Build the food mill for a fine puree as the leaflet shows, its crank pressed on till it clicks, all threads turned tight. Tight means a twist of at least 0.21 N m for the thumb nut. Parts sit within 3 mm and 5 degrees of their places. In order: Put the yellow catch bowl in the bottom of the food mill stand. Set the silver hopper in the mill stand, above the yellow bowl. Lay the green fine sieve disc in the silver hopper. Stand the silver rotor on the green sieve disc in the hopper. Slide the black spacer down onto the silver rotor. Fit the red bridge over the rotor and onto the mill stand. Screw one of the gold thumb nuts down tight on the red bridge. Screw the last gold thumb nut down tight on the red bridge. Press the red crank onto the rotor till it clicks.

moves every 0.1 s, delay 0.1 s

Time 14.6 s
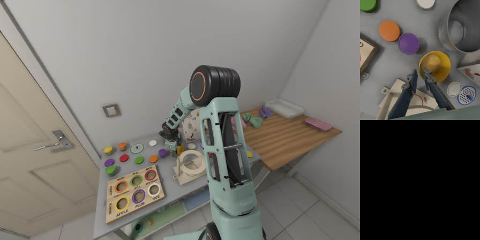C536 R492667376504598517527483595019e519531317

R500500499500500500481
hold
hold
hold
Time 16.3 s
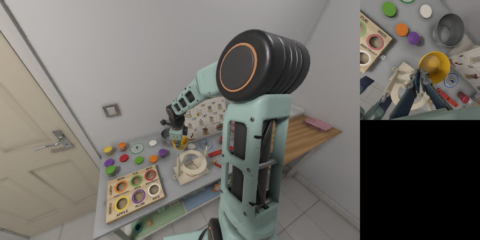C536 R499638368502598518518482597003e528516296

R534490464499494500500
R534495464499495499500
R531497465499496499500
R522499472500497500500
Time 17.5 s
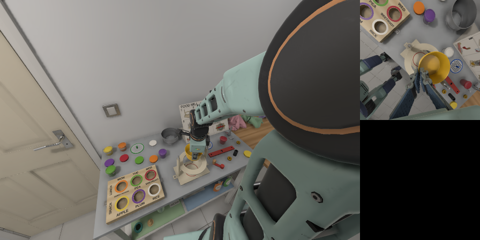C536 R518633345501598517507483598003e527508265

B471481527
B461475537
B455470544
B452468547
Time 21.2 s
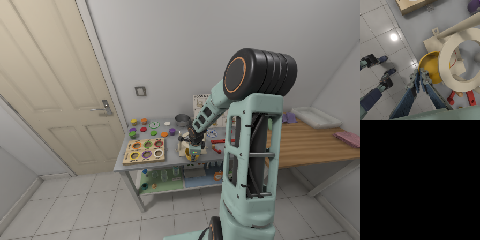C536 R520664367501598518508482598003e535522307

R500505508
hold
R500501500
hold
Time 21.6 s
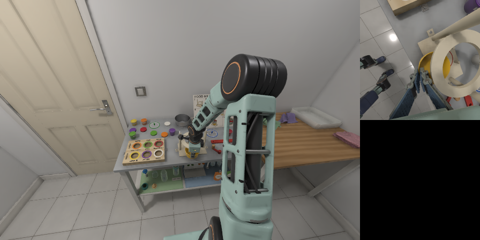C536 R521665371501598519508481598003e535524310

hold
R500501500500500500510
R500501500500500500507
hold
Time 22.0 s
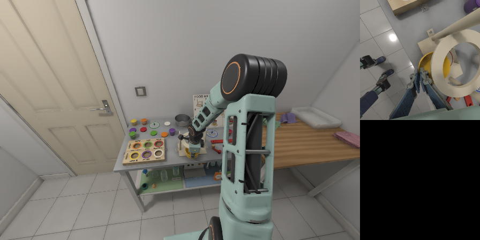C536 R521666371501598519508481598005e535524310

hold
R500498499503500500500
R500494497509500499500
R500491495512500499500
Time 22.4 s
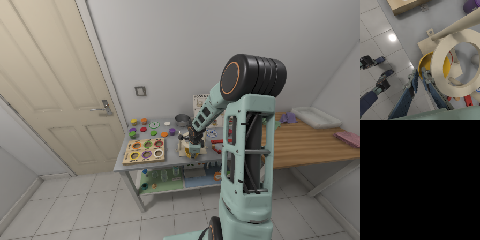C536 R521666371501598521508479598013e534524309

R499490493511501500500
R500492493509502500500
R500492493508505501503
R499494493506516506500
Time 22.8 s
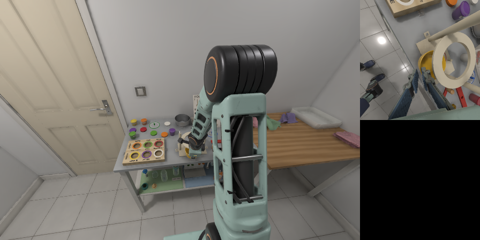C536 R520662368502593536509464593013e521519301

R500497493503527512507
R501501492501533515500
R501503492501536516509
R500504494501535516500
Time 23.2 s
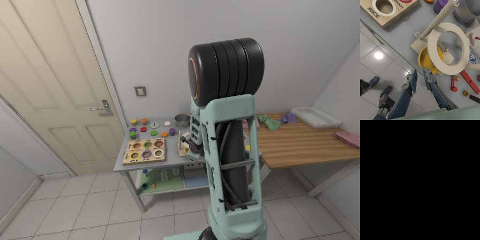C536 R520660365502591541547463580020e515518297

R500506496501536516514
R501508499502535516500
R500509500502535516516
R500510502501532515500
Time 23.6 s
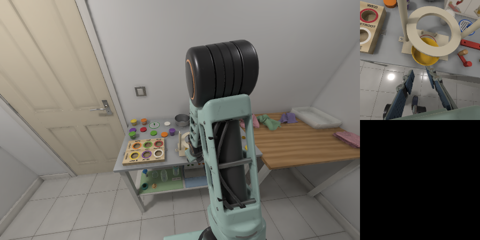C536 R520663363502590543589478541040e514519299

R500513505501528514515
R500515509501520510500
R500514511501513507500
R500508507500506503500
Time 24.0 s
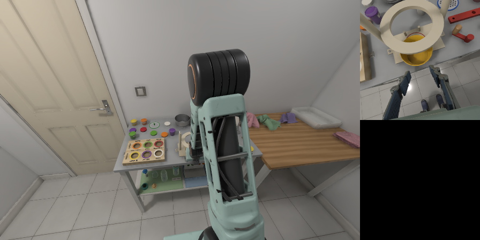C536 R521668365503590544600497500060e515522306

R500502502500502501500
hold
hold
R501500506502499500500
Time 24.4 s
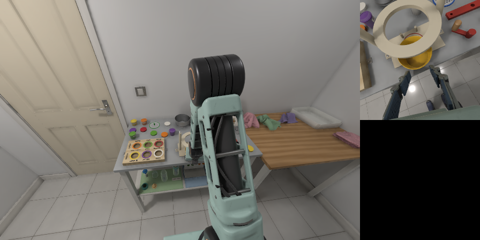C536 R521670367503590544600500494060e516524308

R502500512504499500500
R502500516508500500500
R501501518511500499500
R501502519513500499500
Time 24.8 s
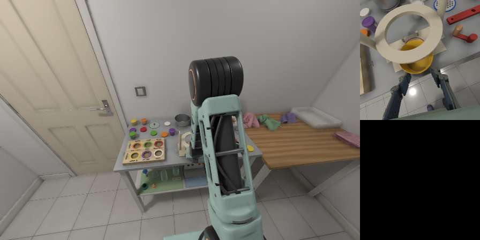C536 R521670372502587550600500495060e516526311

R501501519513500499500
R501501516510500500500
R500500513507500500500
R500500510504500500500
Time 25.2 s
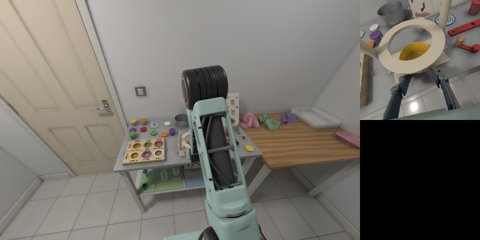C536 R522671379503577564600500495060e513531317

R500500507
R500501504
hold
R500500500
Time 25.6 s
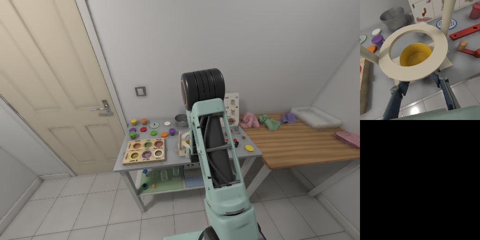C536 R522671383503574567600500495060e512533319

hold
R500500498
R500499491496500500500
R499497482491500500500
R499493468484498499500
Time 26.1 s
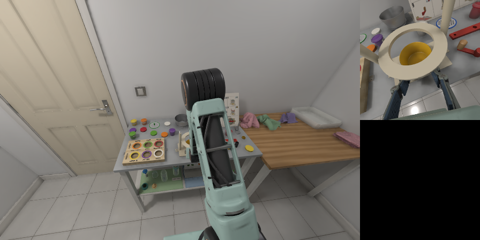C536 R522671381503576565600500495060e513532317

R498490458480495498500
R498486463485490495500
R498486475492484492500
R499489487496477488500
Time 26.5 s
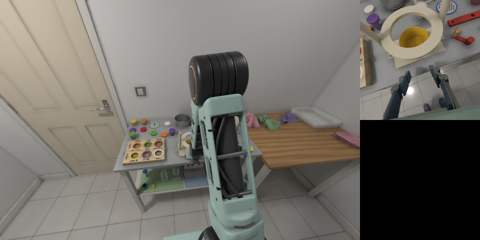C536 R521667367502589546600496503060e516522305

R500492495497471486500
R500493500498468485500
R500492501499466484500
R500491500499466484500
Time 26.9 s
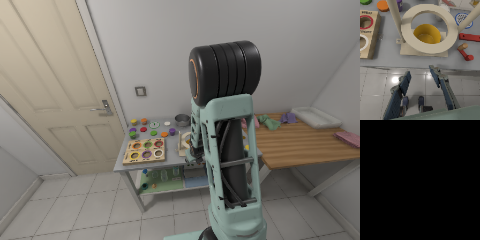C536 R521662363502591542588478543060e515518298

R500489500498466484500
R500487501498466484500
R500484501499466484500
R500481500499469486500
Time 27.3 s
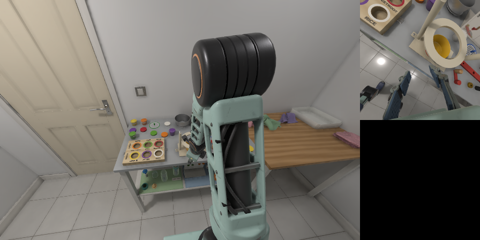C536 R520658363502591541547463580060e516516294

R500479501499475489497
R495476505499486494497
R488474509499494498495
R479470516498497500500
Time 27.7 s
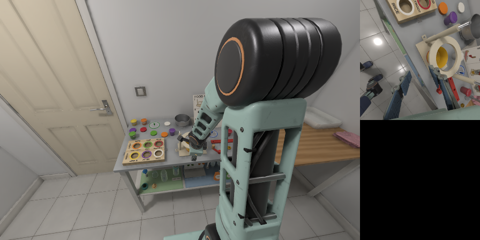C536 R519648364502592540508460591057e525512286

R471467521497497500497
R467466524497497500500
R467465526498497500497
R471467530498497500500
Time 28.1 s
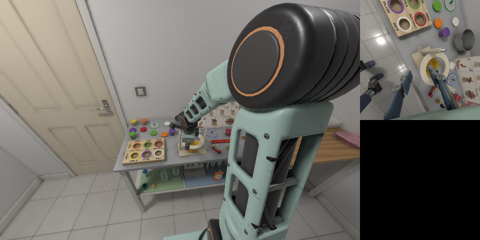C536 R509634372501593537503463593052e527511283

R476470536497496501496
R482476542497496501500
R489482545498497500497
R494495544498496500500
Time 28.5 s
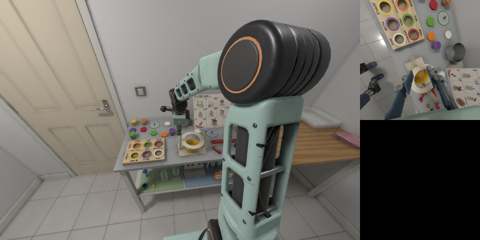C536 R498621388499595533498467595045e527514292

R499509541499496500497
R506526535499497500500
R510537531499497500497
R512544529498497500500
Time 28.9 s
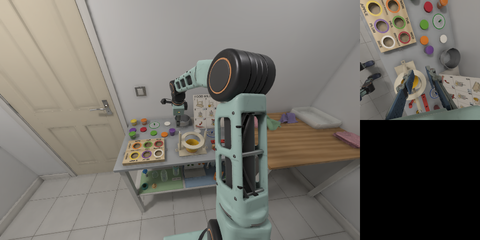C536 R497624405498596529493471595038e527523309

R512545527499497500497
R511542525499497500500
R510535522499497500500
R508523518
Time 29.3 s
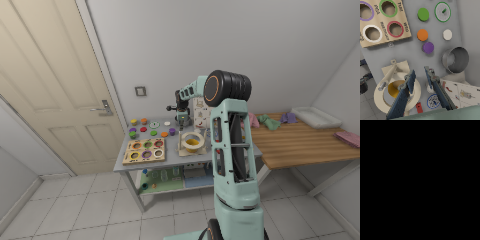C536 R502643417497597525488475596032e529537324

R504511514
R501503508
hold
hold
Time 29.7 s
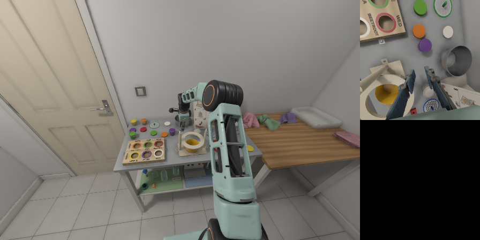C536 R505650423496597524487475596032e530544330

hold
B502500500
B510498500
B523494500
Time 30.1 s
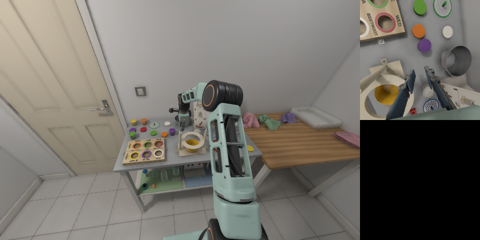C536 R505650424496597525487475596032e530544331

B538490500
R501502502 B547488500
B549487500
B544489500
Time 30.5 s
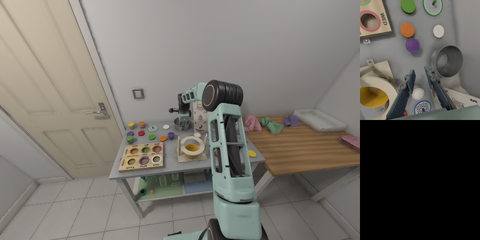C536 R505650424496597525487475596032e530543330

B531492500
B515496500
hold
hold
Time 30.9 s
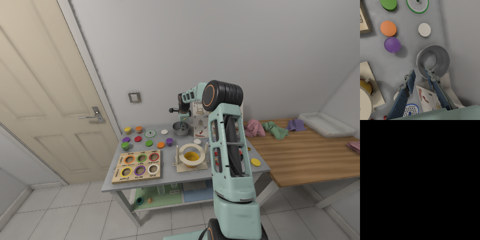C536 R505650423496597524487475596032e530544330

hold
hold
hold
hold
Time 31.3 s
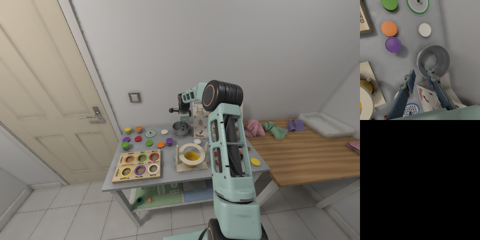C536 R505650424496597525487475596032e530544330

R500508502500500500496
R501518503500500500489
R501527505
R500531506500499500494
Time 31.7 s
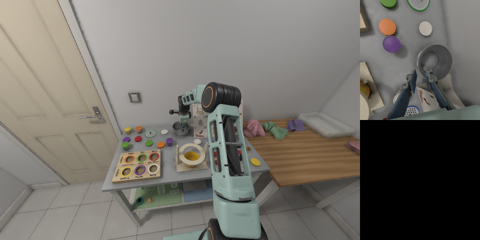C536 R505655424496597525487475596021e530546332

R500527505
R500520503
R500509501
hold
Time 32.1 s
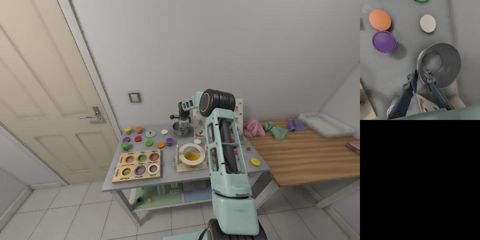C536 R505665426496597524486475596017e530553336

R500500500
R500500500500500500483
hold
hold
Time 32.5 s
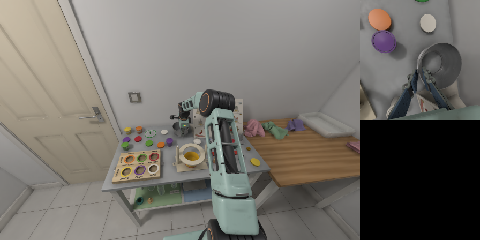C536 R505665426496597524486475596013e530553336

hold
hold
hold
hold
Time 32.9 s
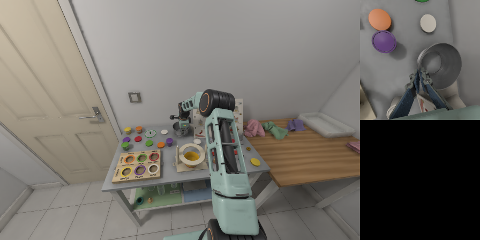C536 R505665426496597525486475596004e530553336

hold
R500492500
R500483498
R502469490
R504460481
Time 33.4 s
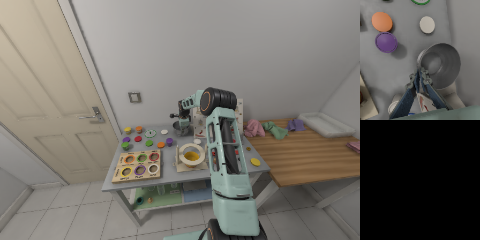C536 R505661425496597524486476596005e530551335

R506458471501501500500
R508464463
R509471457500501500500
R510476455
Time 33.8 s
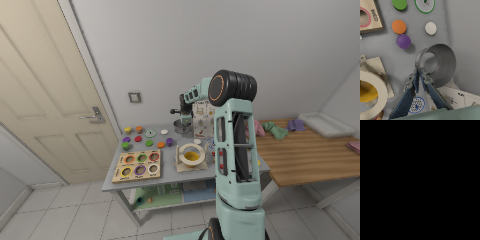C536 R508644412497597526487474596005e532535323

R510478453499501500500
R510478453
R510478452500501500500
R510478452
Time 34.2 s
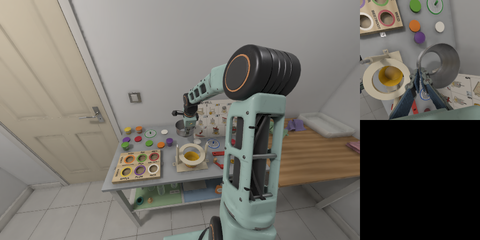C536 R512634391497597526488474596004e534520304

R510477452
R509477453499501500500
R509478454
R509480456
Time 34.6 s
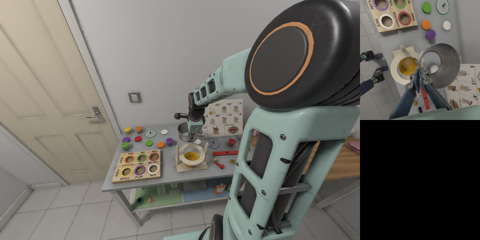C536 R516624370497596527490473596004e532511281

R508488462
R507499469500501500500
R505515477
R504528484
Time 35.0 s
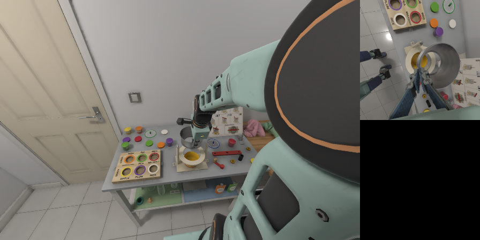C536 R519621355497596527491473596004e526508262

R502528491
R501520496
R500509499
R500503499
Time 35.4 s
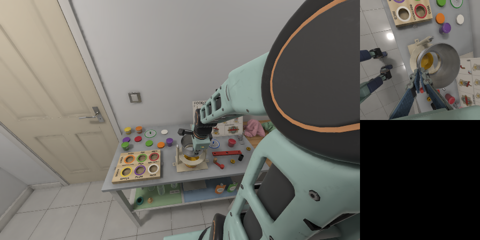C536 R520632351497597526491474596004e527508265

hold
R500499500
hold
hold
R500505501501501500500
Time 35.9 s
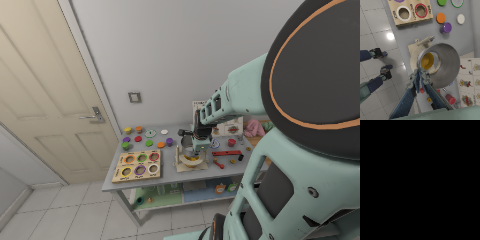C536 R520632351497596526491474596004e528508266

R500511501502501500500
R500515500502500500500
R500515499502500500500
R500514500
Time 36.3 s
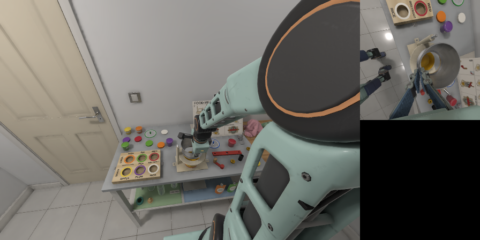C536 R520637351497596528491472596004e529508269

R500512500
R500510500
R500507500
R500504499
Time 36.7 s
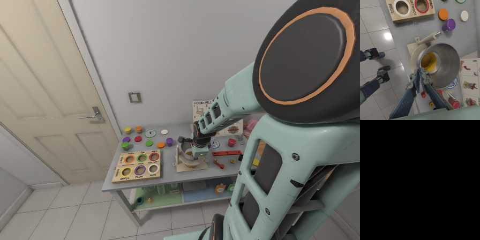C536 R520643351497596529491471595004e530509274

hold
hold
R500500500
hold
hold
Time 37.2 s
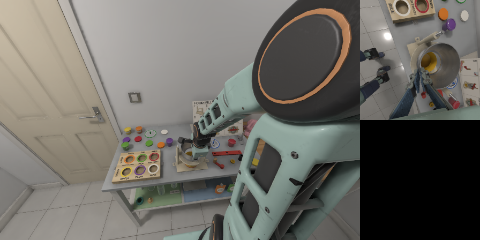C536 R520643351497596529491471595004e530509274

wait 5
R500500500500500500514
hold
hold
hold
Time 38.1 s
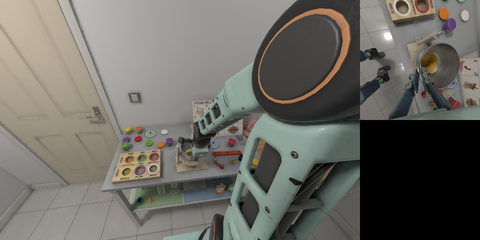C536 R520643351497596529491471595016e531509274

hold
hold
R500493497
R501484494
R501473493
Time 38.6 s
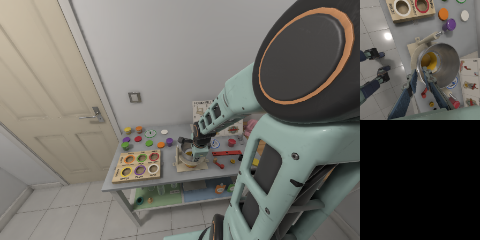C536 R520642351497596529491471595020e530509272

R499467495
R493471503499502502500
R486480513499504503503
R476484526499507505500
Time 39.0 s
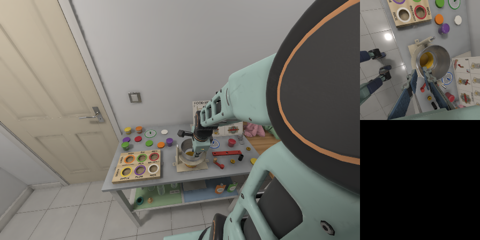C536 R519629350497596529493471595020e526508261

R468484534499510506504
R464486538499511507500
R464490539499511508500
R462496540499512508500
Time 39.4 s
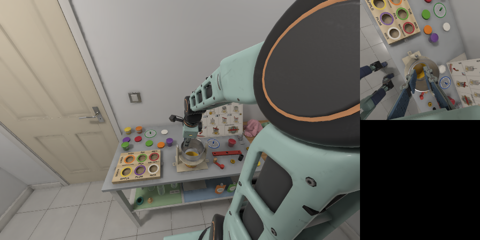C536 R507622363493596528508473596024e528508271

R462503539499512508503
R462511539499512508500
R465517538500512508500
R465521537500511508500
